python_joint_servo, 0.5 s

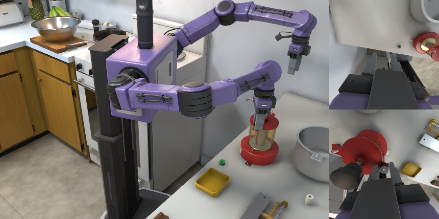R joints 104 22 81 87 70 105 -162, 516 -42 1006, 0 0 -100, 22 -98 0, 32. L joints 127 30 46 60 -17 -107 31, 618 298 1102, 0 0 -100, -34 -94 0, 40. Torso joints 745. Base. Camera 528 -1101 1662, -29 81 -51, 94 34 0
right.servo_j([1.824, 0.386, 1.408, 1.523, 1.224, 1.839, -2.833])
right.gripper.move(0.032)
left.servo_j([2.222, 0.524, 0.800, 1.047, -0.300, -1.869, 0.538])
left.gripper.move(0.040)
torso.move(0.745)
base.move(0.000, 0.000, 0.000)

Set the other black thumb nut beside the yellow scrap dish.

right.servo_j([1.747, 0.392, 1.505, 1.520, 1.108, 1.932, -1.605])
left.servo_j([2.223, 0.523, 0.800, 1.044, -0.297, -1.873, 0.538])
torso.move(0.743)
